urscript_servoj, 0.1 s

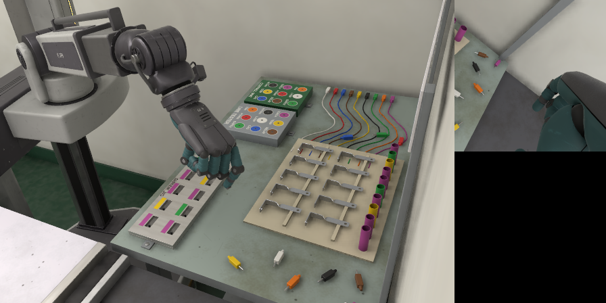R joints 34 104 117 0 -70 -17, 612 -375 1058, -13 -13 -98, 94 -35 -7, 32, tips 15 13 110, 15 83 113, 6 36 87, -9 31 79, -19 32 71. Torso joints 618. Base. Camera 836 -911 1517, -27 77 -57, 96 29 -7
servoj([0.5951, 1.8193, 0.117, 0.0002, -1.2286, -0.3013])
rq_move(167)
set_thumb([0.015, 0.013, 0.110])
set_index([0.015, 0.083, 0.113])
set_middle([0.006, 0.036, 0.087])
set_ring([-0.009, 0.031, 0.079])
set_little([-0.019, 0.032, 0.071])
set_torso([0.618])
set_base([0.000, 0.000, 0.0000])

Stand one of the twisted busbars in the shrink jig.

servoj([0.4693, 1.7885, 0.110, -0.2074, -1.2239, -0.0606])
rq_move(201)
set_thumb([0.016, 0.022, 0.104])
set_index([0.016, 0.073, 0.105])
set_ring([-0.009, 0.031, 0.078])
set_little([-0.018, 0.032, 0.071])
set_base([0.000, 0.000, 0.0001])
